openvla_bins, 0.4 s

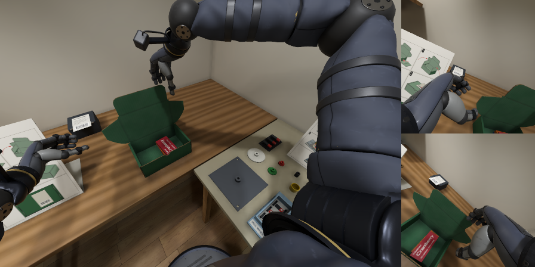R -124 -163 496, -5 66 75, -69 -56 45, 72, tips 15 3 125, 21 90 125, 4 90 125, -13 91 122, -27 92 108. L -382 30 450, 46 -24 86, 84 43 -33, 47, tips 15 -16 124, 21 -78 125, 4 -78 125, -13 -79 122, -28 -81 109. Base. Head -28 45. Camera 553, 0 -71 -71

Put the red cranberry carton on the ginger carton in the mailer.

128 127 128 128 128 128 193 128 128 128 128 128 128 128 128 128 128 128 128 128 128 128 127 122 135 133 126 105 126 128 128 128 128 128 128 128 128 128 128 128 128 128 128 128 128 128 128 128 128
